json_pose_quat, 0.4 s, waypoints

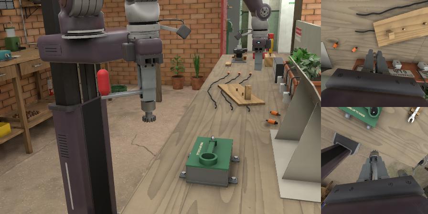R 324 -325 241, 0 1 -100, 70 -72 -1, 18. L 471 419 175, 1 0 -100, -6 100 0, 12. Base. Camera 628 -906 416, -41 86 -30, 91 41 -4
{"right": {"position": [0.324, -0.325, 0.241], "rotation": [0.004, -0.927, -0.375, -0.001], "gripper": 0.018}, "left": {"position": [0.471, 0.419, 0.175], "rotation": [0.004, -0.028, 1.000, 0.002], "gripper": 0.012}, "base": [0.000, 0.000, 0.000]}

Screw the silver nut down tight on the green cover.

{"right": {"position": [0.318, -0.336, 0.242], "rotation": [0.001, -0.933, -0.359, 0.002], "gripper": 0.001}, "left": {"position": [0.447, 0.274, 0.182], "rotation": [0.001, -0.263, 0.965, 0.000], "gripper": 0.000}}
